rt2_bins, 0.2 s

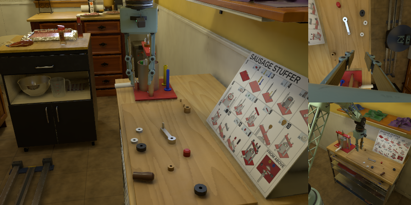R 761 7 1049, 0 1 -100, -98 19 0, 46. Base. Camera 656 -946 1378, 14 90 -41, 99 -16 -1

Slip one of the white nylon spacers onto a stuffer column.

0 122 101 102 129 127 124 189 128 128 128
